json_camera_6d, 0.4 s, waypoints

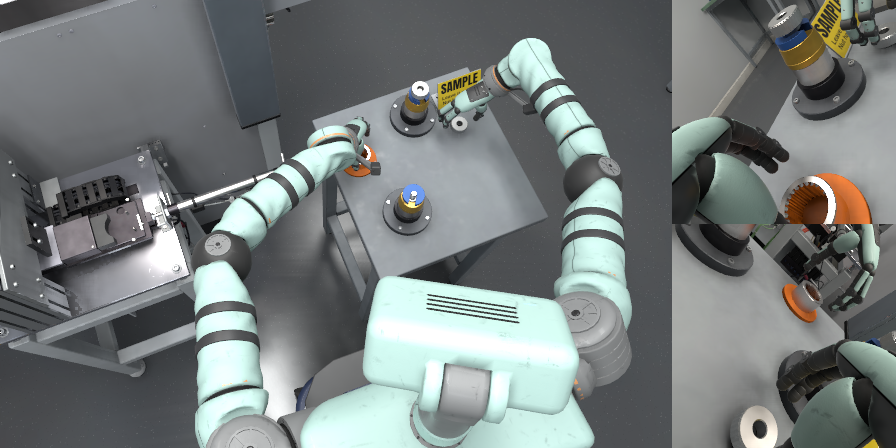R 272 -227 1258, -1 32 95, -98 18 -7, 57, tips 12 4 105, 18 74 105, 3 74 106. L 51 -158 1215, 14 34 93, -23 92 -31, 68, tips 13 2 105, 18 -79 106, 3 -80 105. Base. Camera 1155, 1 -32 -95
{"right": {"position": [0.272, -0.227, 1.258], "rotation": [0.195, 0.931, -0.307, -0.981, 0.181, -0.075], "gripper": 0.057, "thumb": [0.012, 0.004, 0.105], "index": [0.018, 0.074, 0.105], "middle": [0.003, 0.074, 0.106]}, "left": {"position": [0.051, -0.158, 1.215], "rotation": [0.963, 0.170, -0.208, -0.229, 0.924, -0.307], "gripper": 0.068, "thumb": [0.013, 0.002, 0.105], "index": [0.018, -0.079, 0.106], "middle": [0.003, -0.080, 0.105]}, "base": [0.000, 0.000, 0.000]}

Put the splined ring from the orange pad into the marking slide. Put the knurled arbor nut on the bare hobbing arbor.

{"right": {"position": [0.272, -0.221, 1.279], "rotation": [0.196, 0.931, -0.307, -0.981, 0.181, -0.074], "gripper": 0.042, "thumb": [0.012, 0.011, 0.105], "index": [0.018, 0.065, 0.105], "middle": [0.003, 0.064, 0.106]}, "left": {"position": [0.051, -0.150, 1.239], "rotation": [0.963, 0.170, -0.208, -0.229, 0.924, -0.307], "gripper": 0.055, "thumb": [0.013, -0.005, 0.105], "index": [0.018, -0.073, 0.106], "middle": [0.003, -0.071, 0.105]}, "base": [0.000, 0.000, 0.000]}
